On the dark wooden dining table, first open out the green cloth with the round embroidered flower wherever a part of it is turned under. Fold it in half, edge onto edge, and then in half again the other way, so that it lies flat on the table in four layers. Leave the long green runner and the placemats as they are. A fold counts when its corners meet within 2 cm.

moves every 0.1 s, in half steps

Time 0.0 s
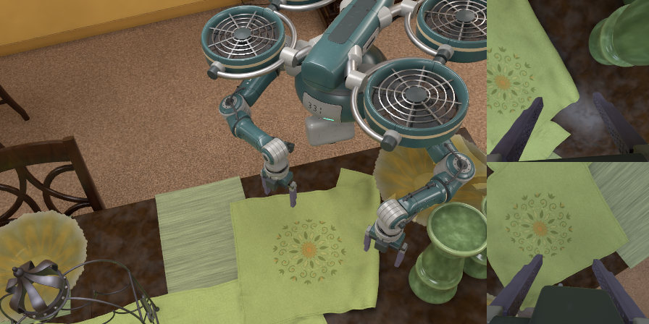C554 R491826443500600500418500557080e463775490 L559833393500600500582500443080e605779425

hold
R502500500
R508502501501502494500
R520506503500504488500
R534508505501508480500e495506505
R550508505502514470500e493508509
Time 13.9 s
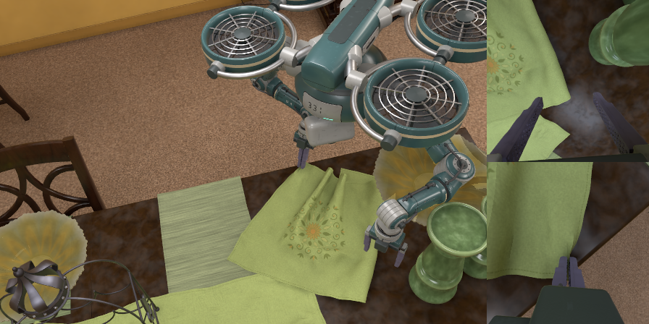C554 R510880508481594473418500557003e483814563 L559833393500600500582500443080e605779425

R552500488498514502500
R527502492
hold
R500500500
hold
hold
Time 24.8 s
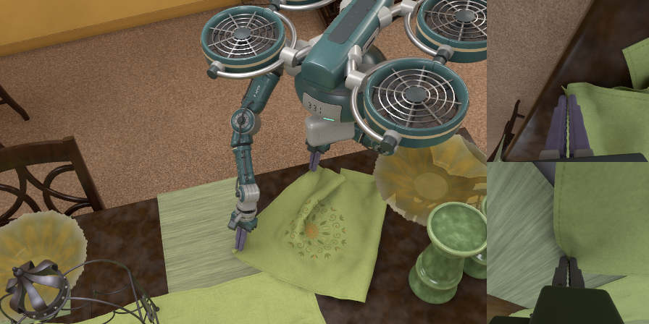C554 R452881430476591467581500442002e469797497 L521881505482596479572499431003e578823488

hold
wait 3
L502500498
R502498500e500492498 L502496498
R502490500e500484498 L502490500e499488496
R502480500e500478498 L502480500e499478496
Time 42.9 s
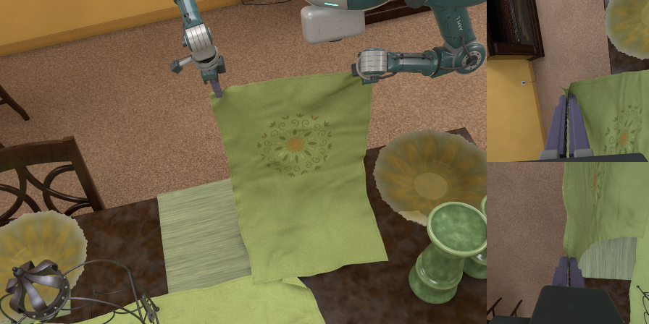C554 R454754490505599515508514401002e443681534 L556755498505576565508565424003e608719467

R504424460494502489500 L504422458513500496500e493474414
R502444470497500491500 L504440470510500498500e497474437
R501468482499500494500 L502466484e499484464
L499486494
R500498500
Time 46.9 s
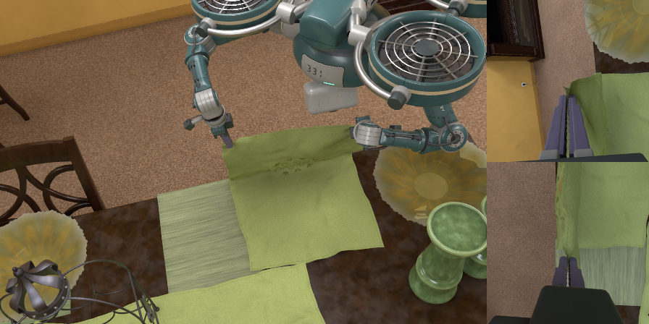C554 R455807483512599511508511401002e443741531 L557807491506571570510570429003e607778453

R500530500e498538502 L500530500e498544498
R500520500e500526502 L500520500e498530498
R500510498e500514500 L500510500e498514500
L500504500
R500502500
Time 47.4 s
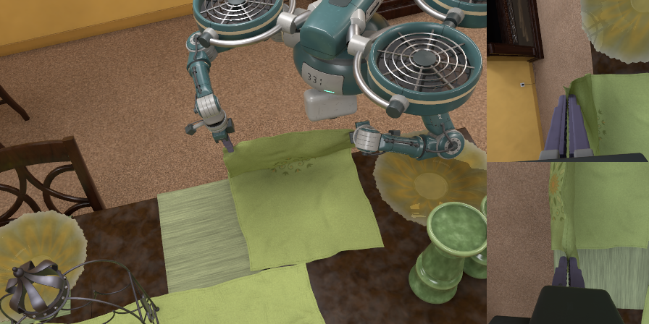C554 R455812483512599511508510401002e442747531 L557812491506571570510570429003e607784453

hold
hold
hold
hold
hold
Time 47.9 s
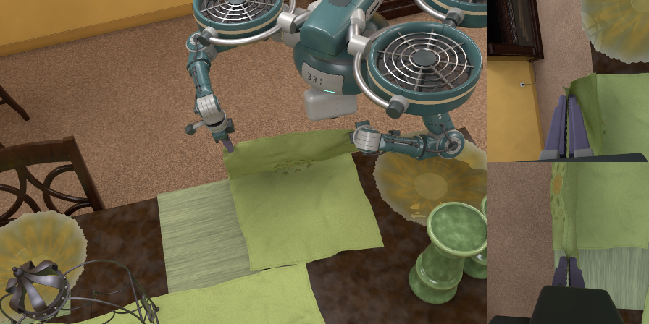C554 R455812483512599511508511401002e442747531 L557812491506571570510570429003e607784453

R505512481493498503500 L504512484498498498500e510488487
R510526459489498504500 L509526469494498497500e518476474
R517538440487496508500 L513538451486496496500e523466465
R517544430488496510500 L514546446480496497500e523468471
R517548426492494511500 L517550442476498496500
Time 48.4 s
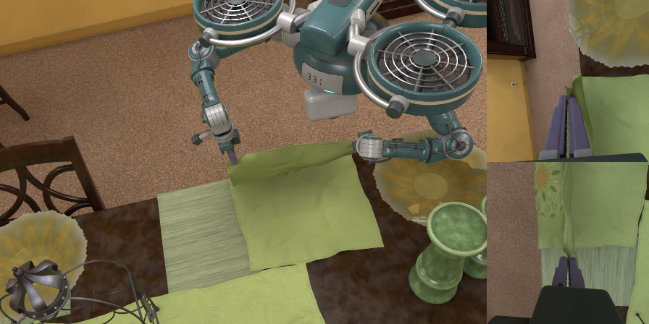C554 R457817475508600505510504401002e444751524 L559818484507575566512565425003e611778447

R517552428495496509500 L515552442472498496500
R515556429497498508500 L513554443470498498500
R512556431495498507500 L513554443472500500500
R512560431493498507500 L513560439474500500500
R510562433487500506500 L511564437478500499500
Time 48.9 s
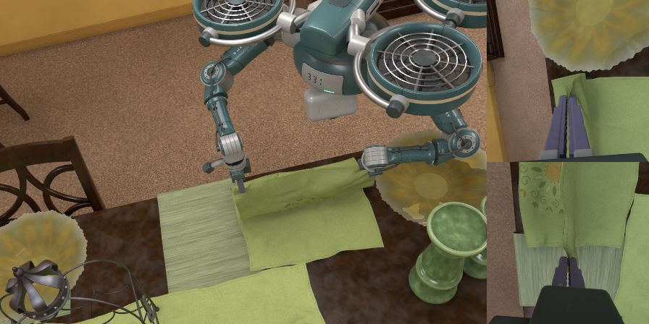C554 R461831456501600502513501401002e454758507 L562831469508588547514546412003e613776446

R508566434480500509500 L510568435480502499500
R505568438476500513500 L507568438484502498500
R507570438473500516500 L507570440486500498500
R505568442473500518500 L505566442488500498500
R505556454477500517500 L503554452
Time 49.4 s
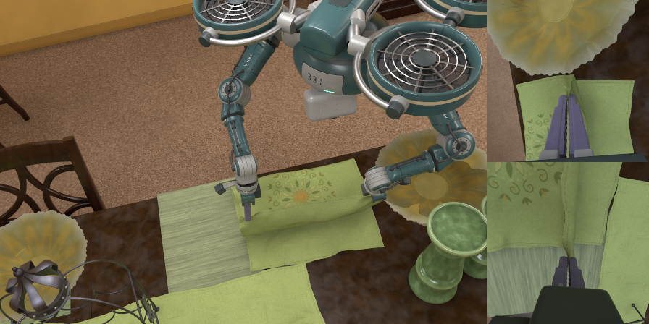C554 R464850439489598482514484402002e465767500 L565850452510594534514533407003e610778446

R501544466482500515500 L501540464494500501500
R499524482 L501522482
R499510494 L501508494
hold
hold
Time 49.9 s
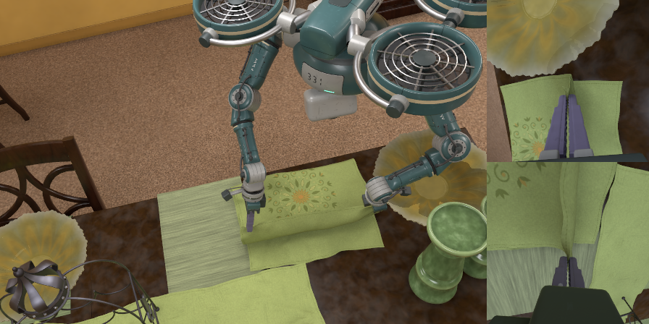C554 R464856434483595475515477404002e471771498 L565856447509594531514530406003e608779446

hold
R500498500
hold
Re490502500 Le502508498
Re483508504 L500498500e507514497
Re479512505 Le509518495
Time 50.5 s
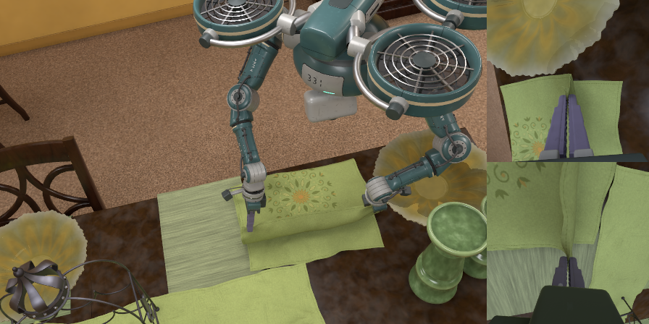C554 R464856434483595474515477404002e469771498 L565856447509594531514530406003e609780446

Re479514507 Le509518493
Re479518507 Le507522493
Re477520507 Le509524491
R498498500e477522507 Le509528491
Re479524507 Le507530491
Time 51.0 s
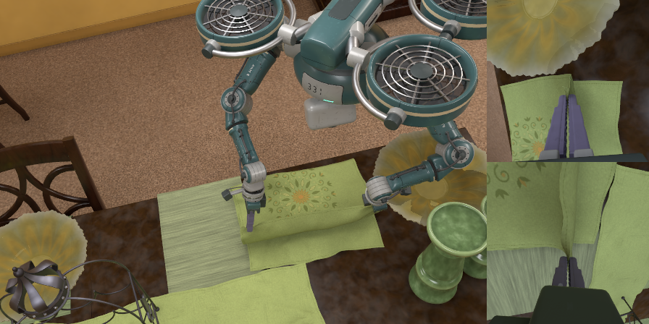C554 R464856434483595474515477404002e464776500 L565856447509595531514530406003e611786444

Re481524505 Le507530491
Re483524504 Le506528489
Re483524504 Le506530489
Re483524504 Le503532490
Re486524502 Le503532490
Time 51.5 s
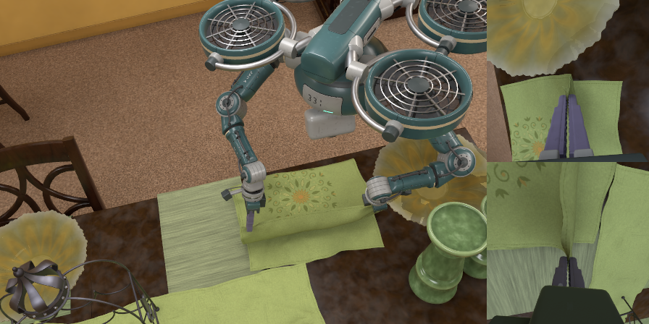C554 R464855434483595474515477404002e459782501 L565856447509595531514530406003e613794442

Re488522502 Le501528490
R500502500e490520500 Le501526490
Re494518501 L500502500e501522492
Re496514501 Le499518494
Re496510501 Le499514496
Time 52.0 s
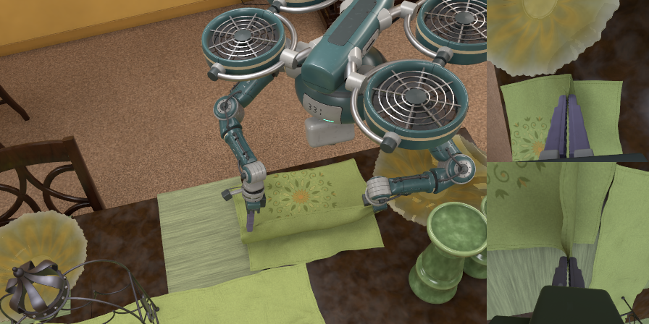C554 R464856434483595474515477404002e457787501 L565856447509594531514530406003e614800440

R500502500 L500502500
hold
hold
hold
R500516486497500504500 L498516486492502499500
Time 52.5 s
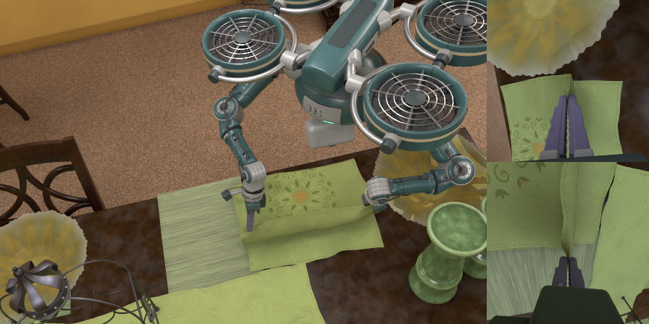C554 R464856434483595474515477404002e456788501 L565856447509594532514530406003e614801440

R502532470493500505500 L499532469486502496500
R504542460493500505500 L498544459484500496500
R502544460493500505500 L498548457486500496500
R502548460493500505500 L498550457486500498500
R504548460491500507500 L500550460488500500500
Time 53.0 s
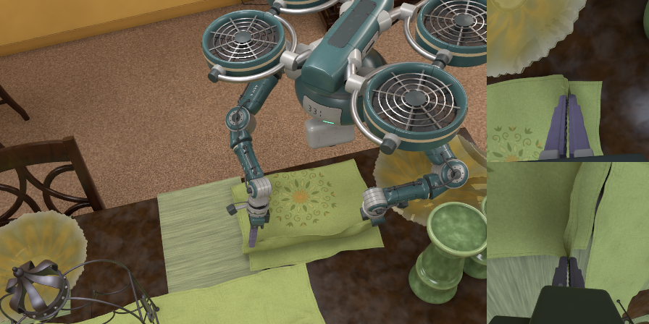C554 R464867424478593469516472405002e465793495 L565867437512597520514518403003e611804440

R506550462485500508500 L502552462492500501500
R505550464481498507500 L503552464
R502544472478498501500 L502546470496500501500
R502534476479496493500 L503536478
R500520488485496492500 L504522488
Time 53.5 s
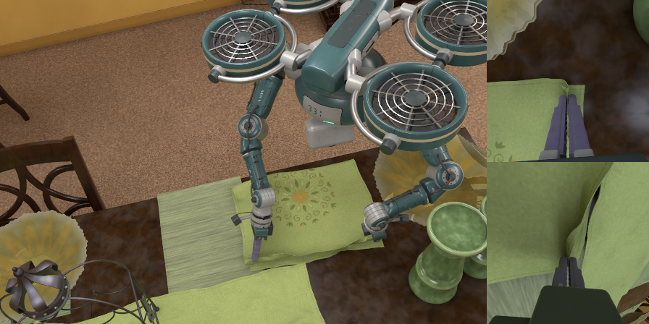C554 R465878417479586454518458411002e474800493 L565879430512598517514515402003e608807441

hold
hold
hold
hold
R500500500500500500500
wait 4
R500500500500500500500
hold
hold
hold
R500500502500500500509 L500500500500500500510
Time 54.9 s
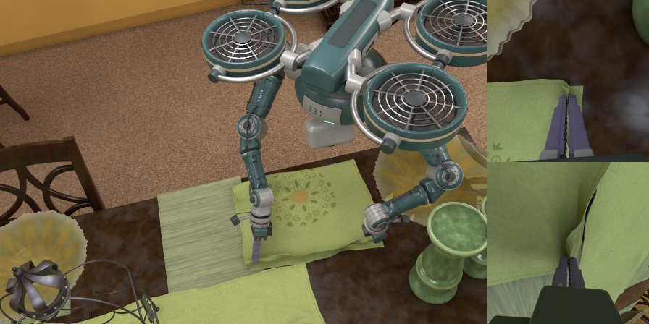C554 R465877416480585452518455413002e473800494 L566879429512598517514515402003e608807441

hold
hold
hold
hold
L500500500500502500497
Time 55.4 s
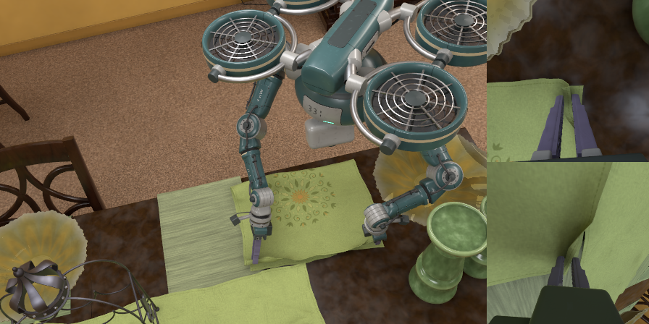C554 R465877416480585452518455413011e473800494 L566879429512598517514515402013e608807441

hold
hold
L498500500500500500503
hold
R500500498502500500518 L500498498500500500521
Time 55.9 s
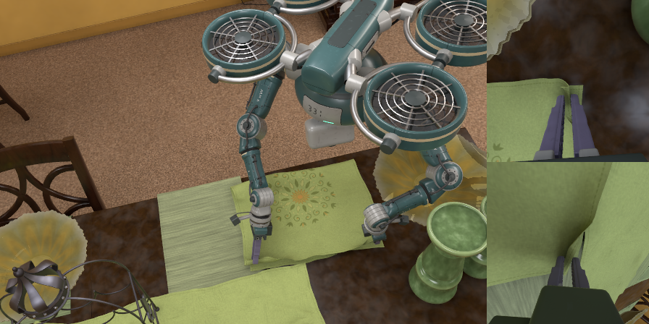C554 R465877416480585452518455413011e473800494 L565879429512598517514515402012e608807441

R501496492 L501492490
R502486486502502500528 L502482484500500500520
R502470486 L502468484
R501460490 L501460490
R501454496 L501454496
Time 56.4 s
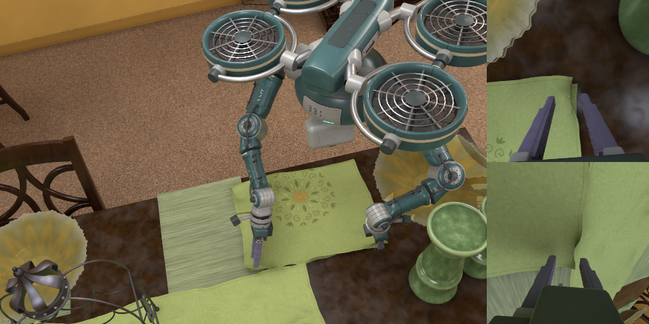C554 R466872414479586453518456412039e473798492 L566873427512598517514515402041e609804439

R498460500 L500460498
R500476500 L500476500
hold
hold
hold
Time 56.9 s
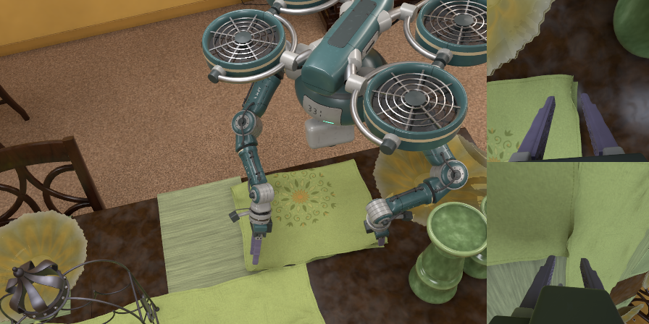C554 R466867414479586453517456412039e470796493 L566868426512598517514515402041e609803438

R496498514502500498483 L501500504502512502507
R494494529505498497460 L500498510501526506516
R489490547505498495500 L502498516500542510500
R489488559507498493500 L503498519500554514500
R488488567509498491500 L503498521502562516500
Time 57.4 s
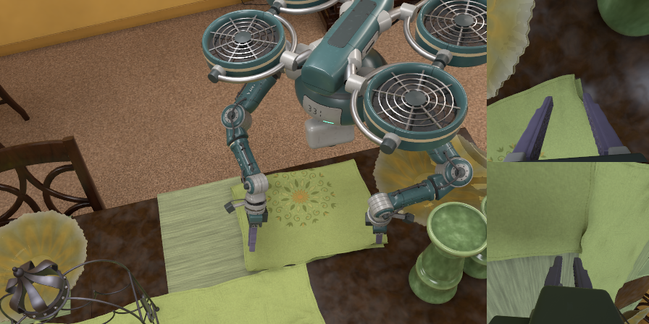C554 R464865424483589457517459410013e462795500 L566867430509599514480515403052e612801438

R487490571514498490500 L503498523504566517500
R487494573518500489500 L503498523506566515500
R487496573520500489500 L503500521506566515500
R486498579522498487500 L503502521508568515500
R488502583524498487500 L503504521510568516500
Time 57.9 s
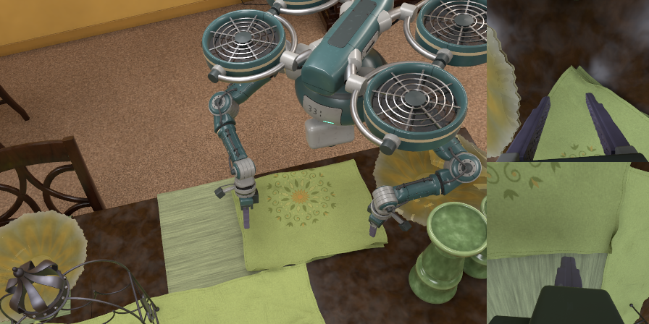C554 R460863443493596471515472405000e452792511 L567867435504599515428513432057e617796439

R487506585524498487500 L501506520510566516500
R490508583520500487500 L501508518510564518500
R490508579516500488500 L503510519511560522500
R492510570513500492500 L504510515512552526500
R494508552511498496500 L503506509511540524500
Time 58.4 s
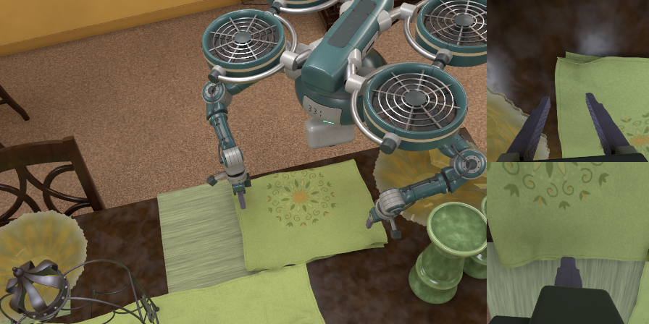C554 R458865461501599485513485402000e447789522 L567869439497597523404503474057e620793439

R497506534509498497500 L501504504508528517500
R499504518505500497500 L499502504502514510500
hold
L500500500500500500500
hold
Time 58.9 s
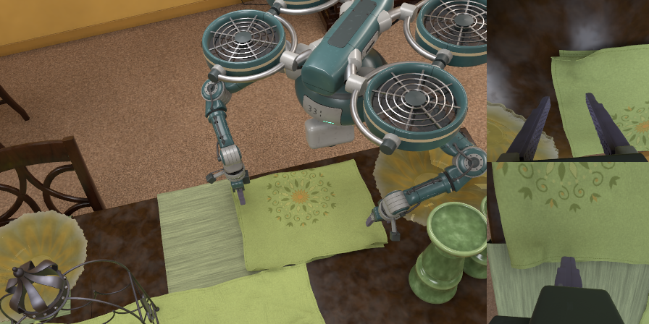C554 R458866466504599488513488402000e446789525 L568870440492596527401495486057e622791440

hold
R491500521504500503510
R481502544510500503516
R476506565516500504500e490484525
R477510571518500505518
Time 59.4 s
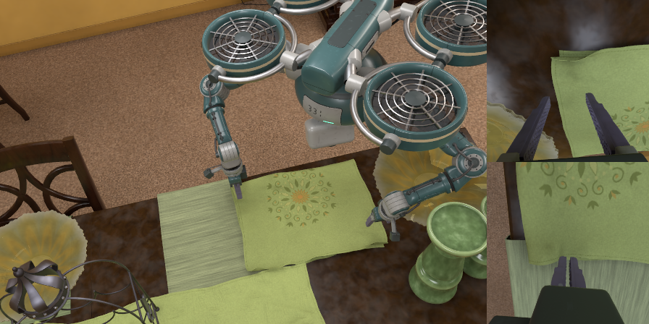C554 R454866475501600496513495401009e445788528 L568870440492596527401495486057e622791440

R481516562514500504500
R489520549
R493526535
R496528530
R497526522
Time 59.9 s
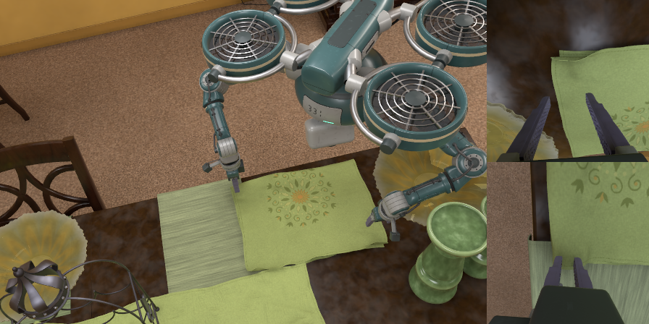C554 R452872486500600500514500401018e444787535 L568870440492596527401495486057e622791440

R499524518
R498522516
R498522514
R498520512
R499518506
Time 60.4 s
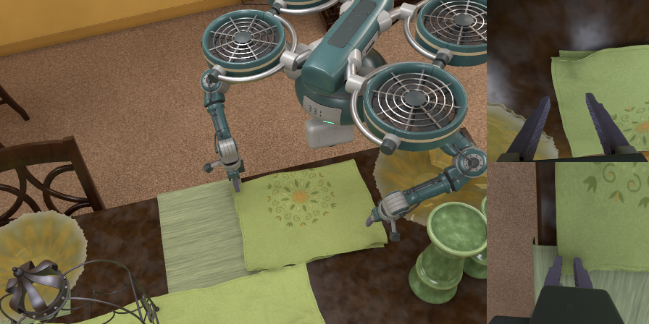C554 R451878489500600500514500401018e445789537 L568870440492596527401495486057e622791440

R499518504
R499516504
R499512504
hold
hold
hold
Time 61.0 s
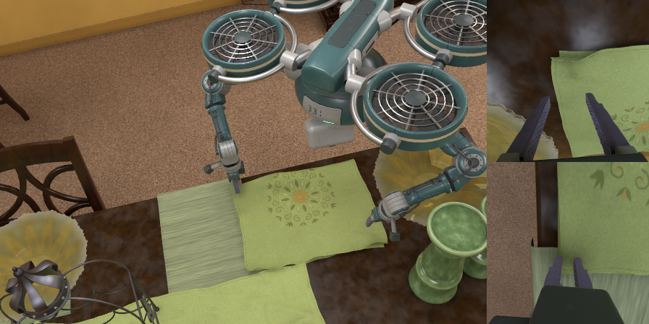C554 R451880490500600500514500401018e446790536 L568870440492596527401495486057e622791440

R506476501500502500500
R516452500500508498524
R548448501497524495500
R586460505492540489528
R616478509490552482500
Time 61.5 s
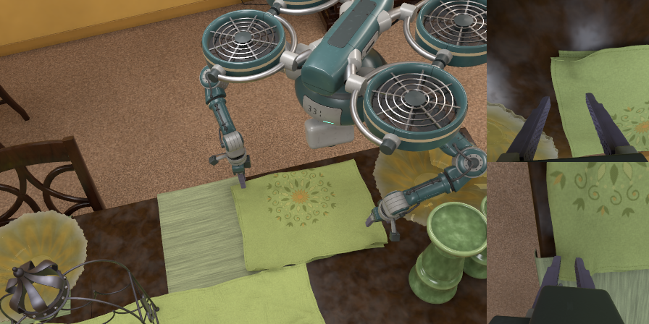C554 R460871490503600497498497400027e445787540 L568870440492596527401495486057e622792440

R627488513493556477500
R631494514498558471500
R633498514500558470500
R634500512501556468500
R632498512499554467500
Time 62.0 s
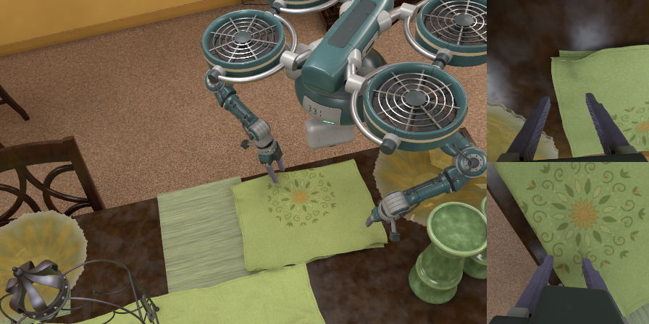C554 R490870493520597489454499411046e448795543 L568870440492596527401496486057e622792440

R630498511498554471500
R630502511497552477500
R628506509494548485500
R626506509493548493500
R624506506494548499500e618590506
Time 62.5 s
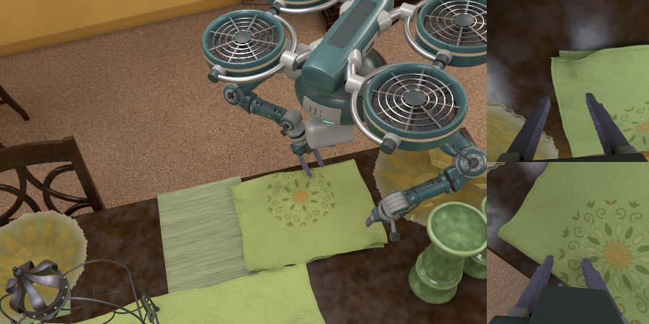C554 R526870496530591472419509442046e463813545 L567870440492596527401496486057e622792440

R620506506497548508500e643582501
R613508505504544517500
R605506504513540522500
R583504500513530520500
R559502499510520516500
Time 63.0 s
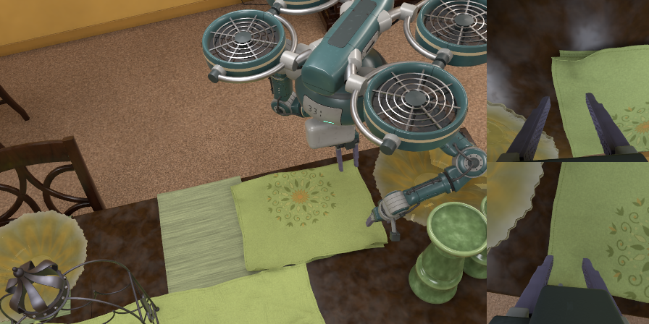C554 R552872498508595469404499474046e503827542 L568870440492596527401496486057e621792440

R528500500505510509500
R512500500
R500500500
R500500500500500498500
hold
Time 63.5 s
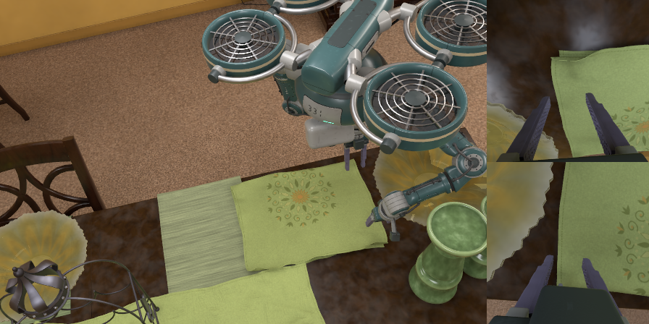C554 R558872498501596472402495480046e510827541 L568870440492596527401495486057e622791440

R498506498500500500503 L502510500
R496516497 L504528499500502502500
R496524497 L504538499
R498526498 L502538498
R500524498 L500530500
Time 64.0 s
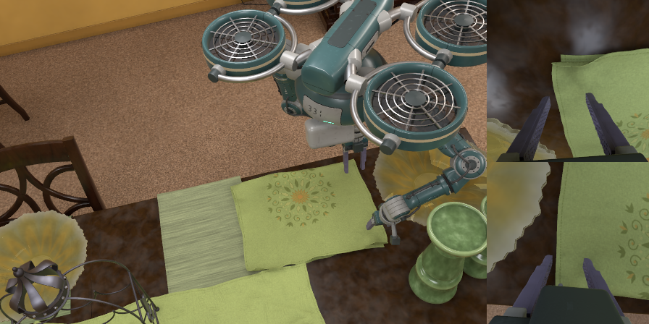C554 R557876497501596472402495480049e509827541 L568875440491596527401495487057e621794441

R500520500 L500522500500500502500
R500516500 L500516500
R502516500 L500516500
R500512500 L500512500
R500506500
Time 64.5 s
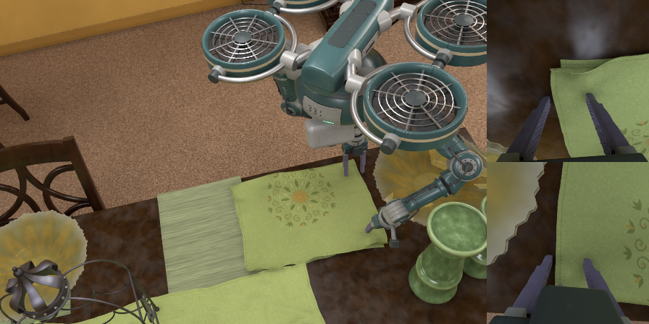C554 R557881497501596472402495480049e509827541 L568881440490596527401494487057e620797442

hold
L500500500
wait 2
R500502500 L500502500
R500504500 L500504500
hold
R500504500
hold
L500504500
hold
R498504500500500500492 L498504500500500502489
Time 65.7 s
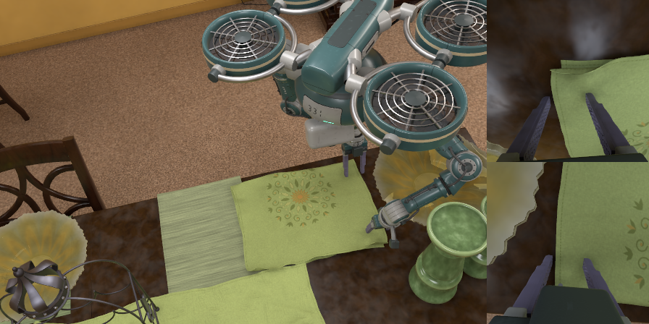C554 R557881497501596472402495480048e508827541 L568881440491596527401494487056e619797441

R494504499 L494504499
R490504499500500502484 L488504498498500502480
R486504498 L484504498
R488504500500500500490 L480504497500500502470
R486504500500500500490 L480504499
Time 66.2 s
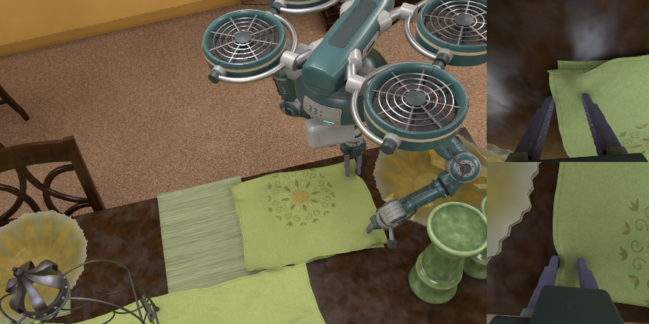C554 R556881497501596472402495480029e507827541 L567881440492596527401495487045e618799441

R486506500502500500490 L482504499499500504490
R486506500502500502500 L488504500499500504490
R486506500499500504491 L488504500499500504490
R484506500499500506500 L482504499499500504490
R486506500501500504495 L480504499499500506490
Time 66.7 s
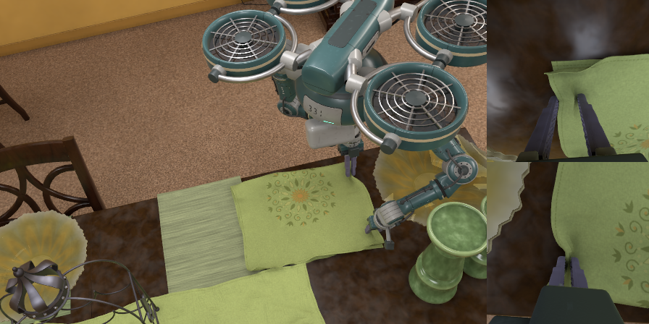C554 R554881496500596471402494480008e505827541 L565881439491596527401494487031e616800441

R482506499501500504500 L476504498499500508490
R482506499 L482504499499500506490
R488506500499500504500 L490504500499500504490
L492504501499500504490
L492504501500500502490
